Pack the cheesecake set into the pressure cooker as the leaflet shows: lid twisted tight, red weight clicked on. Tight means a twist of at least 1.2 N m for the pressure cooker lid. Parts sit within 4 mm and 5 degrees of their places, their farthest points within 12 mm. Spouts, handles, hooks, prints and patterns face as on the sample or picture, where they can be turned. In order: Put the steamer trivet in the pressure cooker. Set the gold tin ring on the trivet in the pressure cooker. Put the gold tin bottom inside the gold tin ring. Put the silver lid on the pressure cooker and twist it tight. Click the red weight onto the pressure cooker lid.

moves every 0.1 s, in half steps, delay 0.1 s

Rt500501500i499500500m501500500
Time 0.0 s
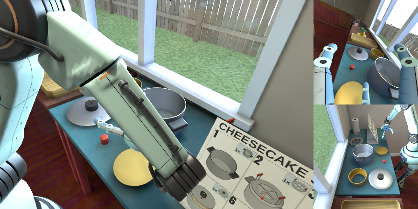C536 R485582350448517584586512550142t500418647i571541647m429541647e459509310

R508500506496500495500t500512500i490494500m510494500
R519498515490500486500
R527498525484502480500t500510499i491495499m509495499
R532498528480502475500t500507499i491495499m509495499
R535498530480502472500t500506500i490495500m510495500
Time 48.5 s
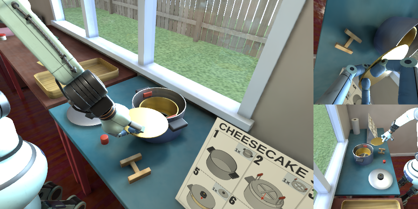C536 R486607364533589532567454559020t500515633i517510608m484510608e398503369

R524476583489508512500
R523484588491508513500
R526492592491510513500
R526496594489510512500
R528494598488510514500
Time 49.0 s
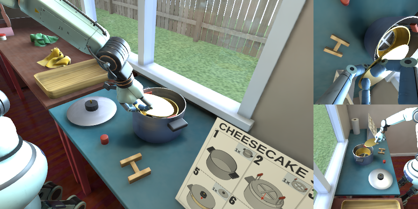C536 R492603384524595521576468557020t500515633i517510608m484510608e400504375

R528490598488510514500
R524484590489508512500
R521478577491508511500
R514478555494506508500
R509482533497504505500
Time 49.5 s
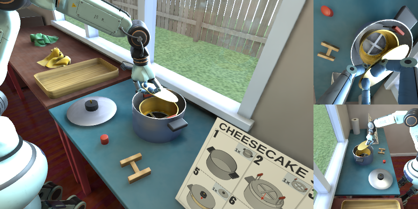C536 R499599410512599507584486553020t500515633i517510608m484510608e412512385

R504488515
R502494508
hold
hold
R501500498500500500500
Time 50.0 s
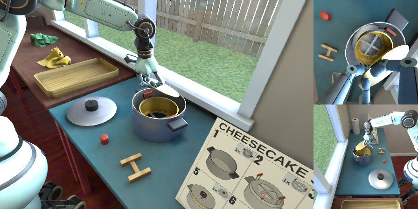C536 R500597414510599505585488552020t500515633i516510608m484510608e413513386

hold
R500498500
R498500499
R498512499499500502500
R498528499497500508500
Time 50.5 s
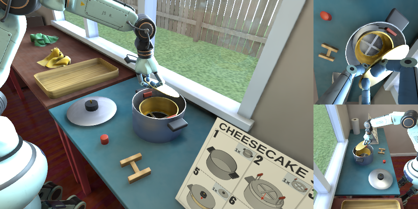C536 R499598413510599505585489552020t500515633i516510608m484510608e413513386

R500544500495502511500
R500554500493502510500
R498556499494500508500
R498552499496500507500
R500552500
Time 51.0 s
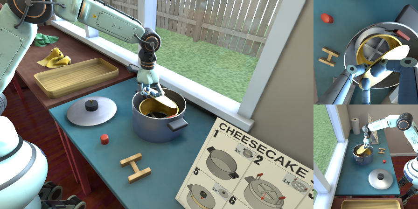C536 R499612413500600500586500551020t500515633i516510608m484510608e421520389

R502550501
R502548501
R502546501501500498500
R502540501502500497500
R502532501
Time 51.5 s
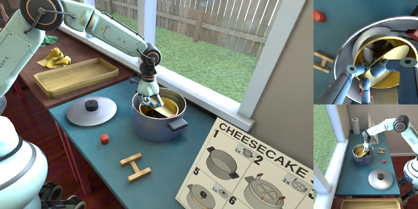C536 R500625414501600500586499551020t500515633i516510608m484510608e425523391

R502524501502500497500
R502520501
R502516501502500497500
R502514501
R502510501
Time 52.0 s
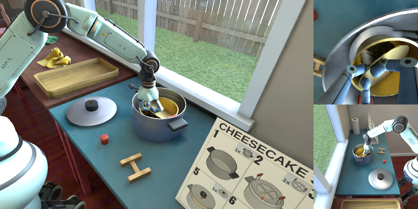C536 R500630414503600501586497551020t500515633i516510608m484510608e427525392

R500506500501500498500
hold
hold
hold
R502496501496500507500t500487512
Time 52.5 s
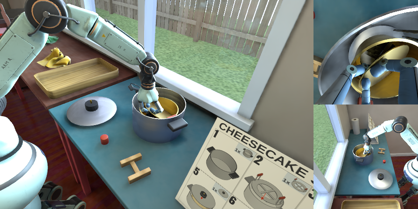C536 R500631414503600502586497551020t500515633i516510608m484510608e427525392

R503492502490500515500t500481516
R503494502491500518500t500480515
R500496500491500518500t500486508
R495494497490500515500t500492504
R493490496491500513500t500497501
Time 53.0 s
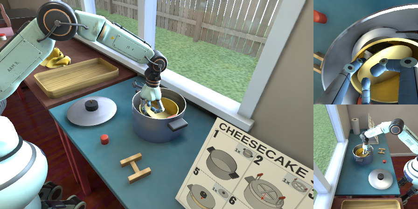C536 R500630414489599494585512551014t500493651i517510608m483510608e431530394

R492486494494500508500
R489484495t500502499
R489480495t500503498
R490480493t500504498
R490484493t500506497
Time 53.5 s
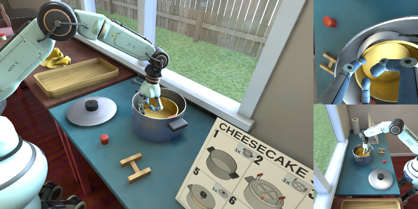C536 R497625412485598490584518551014t500494650i517510608m483510608e431530393

R492490494t500506497
R495484497
R498472499
R503456502502500497500
R507444504504500493500
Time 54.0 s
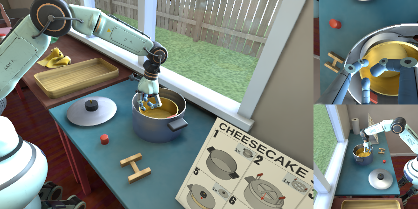C536 R496620411485598491584518551010t500500647i517510608m483510608e429527393

R510438507506500492500
R510442507507500490500
R508456506506500492500
R505470503503500495500
R502486501
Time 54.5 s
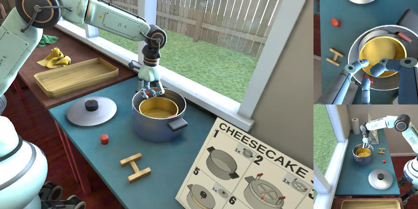C536 R498605413493600496585508551010t500500647i517510608m483510608e423521390

hold
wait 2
Rt500488504i503502511m497502511
Rt500462508i517510531m483510531
Rt500441505i540523537m460523537
Rt500437497i548528525m452528525
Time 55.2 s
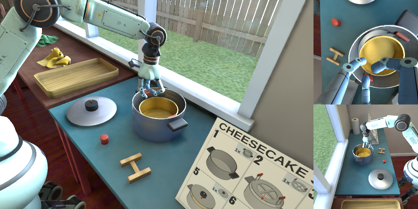C536 R498604413493600496585508551039t500476654i525515630m475515630e423521390

Rt500455493i534520509m465520509
Rt500475493i519511499m480511499
hold
hold
R487504506503500492500t500505499i495497500m505497500
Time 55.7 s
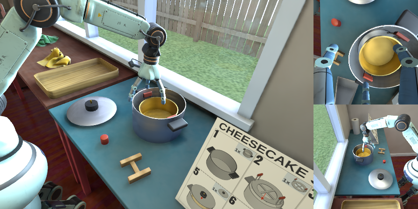C536 R498604413493600496585508551142t500419647i570540647m430540647e423521390

R471508512507500483500t500513500i490494500m511494500
R452506518511500476500t500513500i490494500m510494500
R437508523513500473500t500509500i491495500m510495500
R426508528516500472500t500506500i491495500m510495500
R420506531518498473500i491495500m510494500
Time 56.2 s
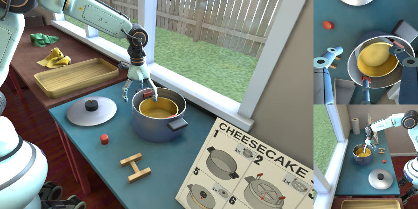C536 R489607417510599503585490551120t500432647i559534647m441534647e408511388

R413504533517498478500t500505500i491495500m510494500
R407504534516498484500t500507500i491495500m510494500
R409506536512498493500t500508500i491495500m504498500
R408510537509498501500t500508500i496498500m504498500
R410514538504498508500t500508500i497498500m503498500
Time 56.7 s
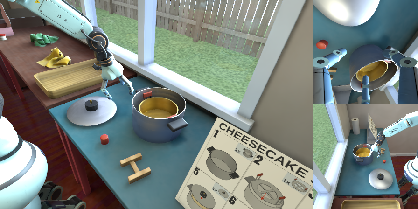C536 R464608428527594518581467549090t500443647i544526647m455526647e383501381

R412516538498498513500t500497500m502499500
R412522538495498518500t500506499i486492498m513492498
R415528537491498521500t500503500i499499500m501499500
R420536538487498520500i502501500
R423544536484498521500t500502500
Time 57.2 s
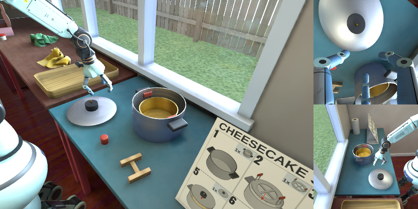C536 R442614437516597516583478551074t500450647i536521646m463521646e380500381

R437550530483498518500
R450550524484498516500m499501500
R467540514489500512500
R482528509493500507500
R492514504
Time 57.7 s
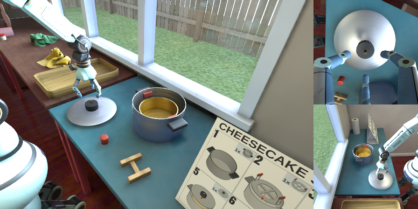C536 R426626444502600502584498553080t500451647i542524647m459524647e386504392

R497504501
hold
hold
R500514500
R502530501
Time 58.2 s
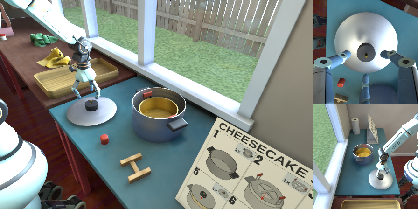C536 R424628445500600500584499554081t500451647i542524647m459524647e387506395

R503544499
R503550499
R500550500
R500546500
R500536500
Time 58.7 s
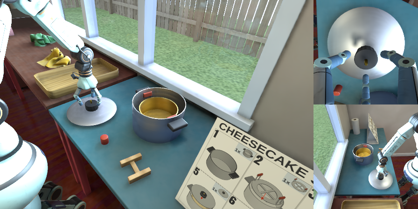C536 R425640445500600500584500554081t500451647i542524647m459524647e393510402

R500526500
R498516499
hold
hold
hold
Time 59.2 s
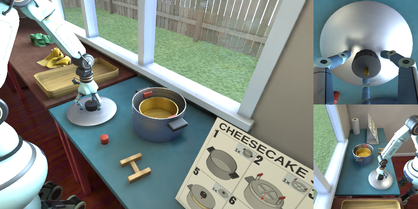C536 R425645445500600500584499554081t500451647i542524647m459524647e394512405

Rt500512500i490494500m510494500
R502502501
Rt500512500i490494500m510494500
Rt500501500i496498500m503498500
Rt500513496i483491495m516491495
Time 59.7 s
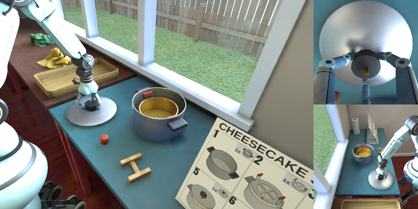C536 R425646445500600500584499554060t500462647i534519647m467519647e394512405

Rt500526490i468482485m532482485
Rt500535484i458476475m541476475
R500498500m540477475
R500484500t500533485
R501468498i460477476
R507450497
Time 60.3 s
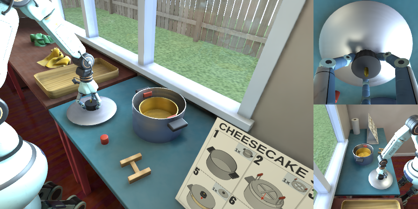C536 R425643445500600500584500554057t500464646i532519646m468519646e393511403

R512434496
R525420495
R536412493
R544410491
R551410488
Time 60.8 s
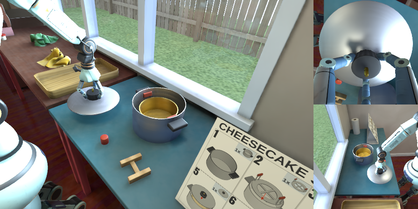C536 R432622443500600501584499554057t500464646i533519646m468519646e388505392

R557414487
R560420485
R568426485
R573434484
R582446482
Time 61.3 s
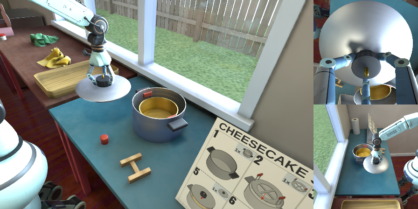C536 R450601439500600501584500554057t500464646i533519646m468519646e389504388

R588458479
R592478477
R594494478
R585512480
R573522484
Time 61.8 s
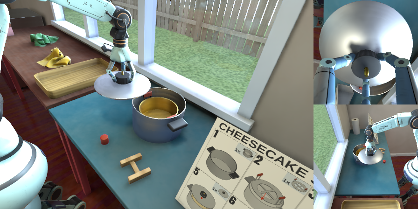C536 R472597433500600500584500554057t500465646i533519646m468519646e399508391

R551520488
R532510492
R515502496
R506498499
R503498499
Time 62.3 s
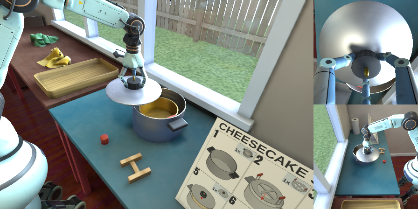C536 R483601431500600500584500554057t500465646i533519646m468519646e409513393

R500498500
hold
hold
R513496494
R531498489t500531486i459477475m540476475
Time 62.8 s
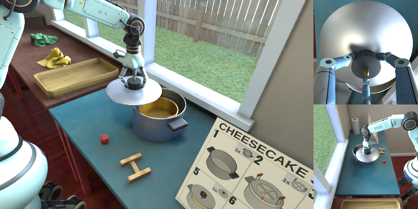C536 R484601430501600500584499554057t500465646i533519646m468519646e410513393

R554500483
R570500477
R576502476499500497500
R579502476
R573504477
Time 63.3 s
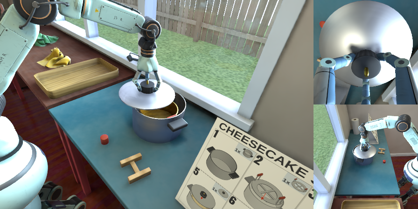C536 R500602425501600500584499554057t500464646i532519646m468519646e419520393

R564508480
R542516487
R519520493
R504518498
R498516499
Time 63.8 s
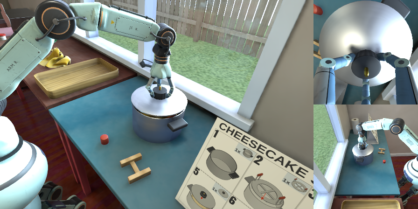C536 R512607421501600500584499554057t500464646i532519646m468519646e431529393

R499516502
R500518500
R498518499
R497524501
R499526502
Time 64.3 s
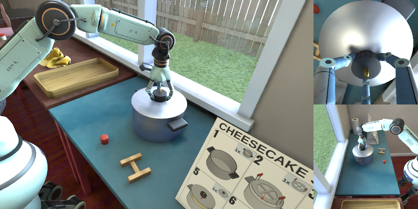C536 R512610421502600500584498554057t500465645i532519646m468519646e431530393

R500528500t500531486i461476477m540477476
hold
hold
R500526500499516502500
R500526500499532502500
R499526502499538502500
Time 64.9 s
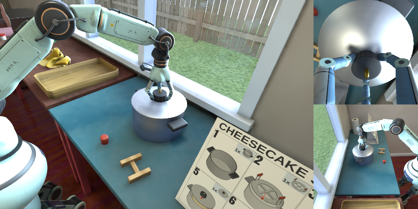C536 R512610421503600500590497544057t500465645i532519645m468519646e431530393

R499526502499538502500
R502526501499538502500
R502526501501538503500
R502526501501538503500
R502526501499538502500
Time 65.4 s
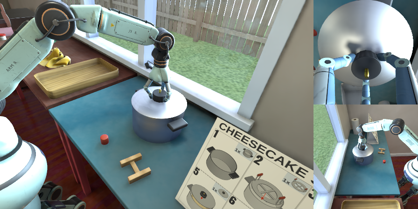C536 R512610421502600500599498511057t500465645i532519645m468519645e431530394

R501528503499538502500
R501530503499538502500
R502532501499538502500
R502534501499538502500
R501536498499540502500
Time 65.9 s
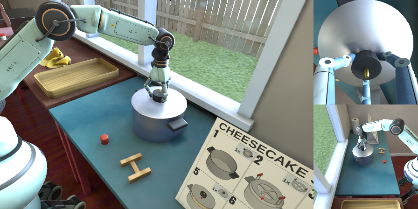C536 R512610421503600500597497477057t500465644i533518645m469520645e431530394

R499538497499540504500
R499540497499540504500
R501542498498542503500t500530488m532472480
R500542500496544502500
R499542502496544502500
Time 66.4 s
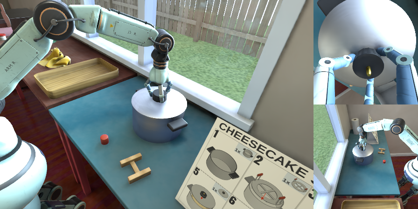C536 R511611420502600501584499446059t500466644i545509644m483528642e431530393

R497542501495544504500
R496542499495544504500
R495540504495546504500
R494540508493548503500i442492479m515466485
R498538511492548504500
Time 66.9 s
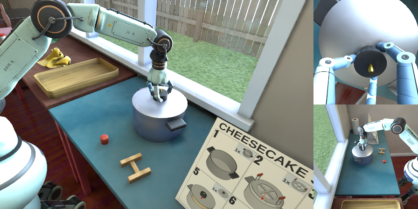C536 R510611421502600503565500424060t500468643i551503643m492530640e430529393

R499538509494544506500
R501538503494530506500
R500538500
hold
hold
R499530497t500514496i465493493m512484493
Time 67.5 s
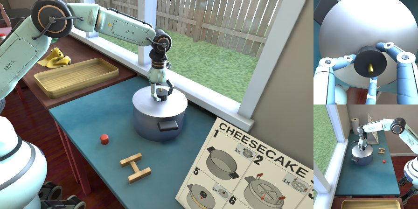C536 R510611422503600502548501412060t500468643i551503643m492530640e430529393

R499520497t500501500i500500501m501500500
R499508497t500498500i501501500m498501500
R501496498t500496500i502502500m496502500
R501482498t500488502i504509502m482504503
R500468500t500482503i504517503m472503505
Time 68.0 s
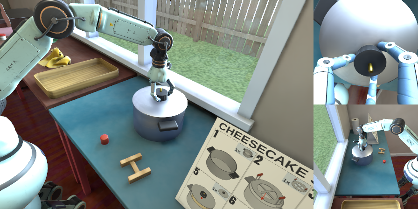C536 R510609422501600500546500411070t500462644i555507644m486532641e430529394

R498454499i499518503m473498505
R498442499500504500500t500493501i495509501
R501440496503508499500i489505500m491495501
R502446487506514494500i490502500m495495500
R507462468510522492500i493502500m496496500
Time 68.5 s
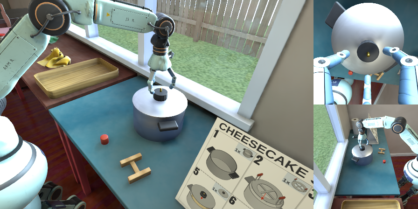C536 R510595421503600502540501408088t500449646i548525646m458528646e427525391

R509480453514526490500
R514494447515528488500
R513502444515528488500
R512506446515528488500
R512510446515528488500
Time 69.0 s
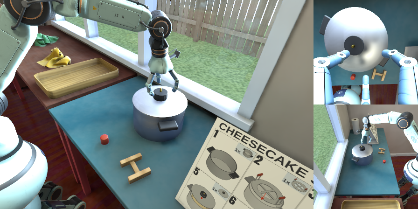C536 R513593409513598513518510402087t500449646i545525646m456526646e422518384

R514512447514528490500
R514516447514528490500
R512522450515528488500
R511528455515528488500
R508536462515528488500
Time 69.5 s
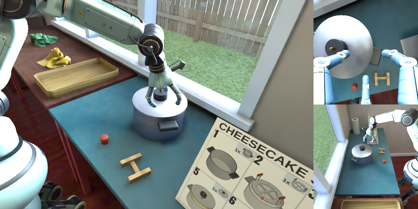C536 R518598394530593522491526404087t500449646i545525646m456526646e417513376

R506544470515528488500
R504540479511524491500
R502530487507516493500
R502516494502508497500
hold
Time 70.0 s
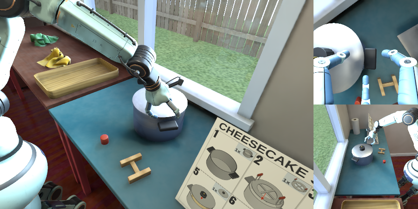C536 R519606389541588524476536410087t500449646i545525646m456526646e416512375

R499502502500500500500
hold
hold
Rt500510500i510506500m489506500
Rt500512500m488507500
Rm489506500
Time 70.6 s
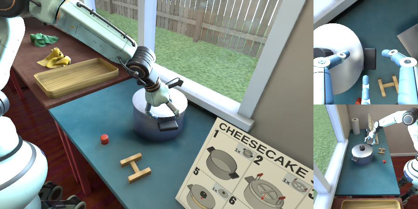C536 R519606389541588524476536410088t500451646i547526647m454527647e416512375

Rm491505500
Rm493504500
Rm493504500
Rt500500501m494504500
Rm495503500
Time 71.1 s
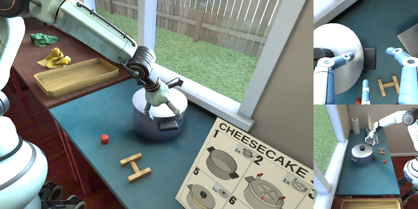C536 R519606389541588524476536410100t500461646i555531646m437536647e416512375

hold
hold
R511510502500494500500
R519522503500486500500
R523530506500482500500
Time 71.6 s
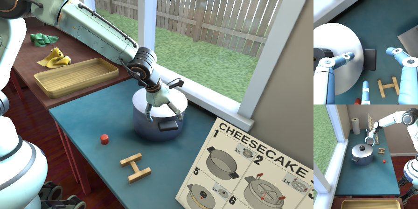C536 R520608389540588525479535409104t500460647i555531646m433539647e417513375

R523532506500482500500
R515528503
R506528502500496500500
R502524501
R502520501
